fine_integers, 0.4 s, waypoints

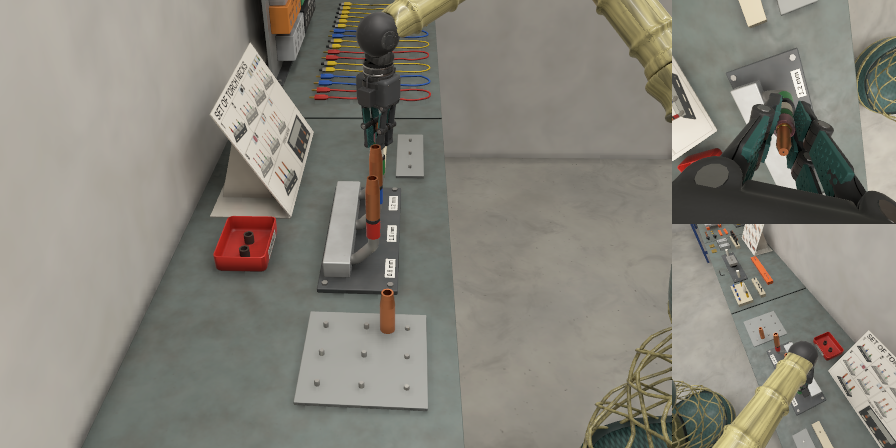R 690 -433 183, 1 0 -100, -73 69 0, 17. Base. Camera 825 869 879, -2 -82 -58, -100 6 -5
68991,-43315,18260,-12405,28814,-39,1690,0,0,0

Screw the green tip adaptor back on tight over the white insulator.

69023,-43386,18353,-19296,24734,-28,2819,-4,3,-3
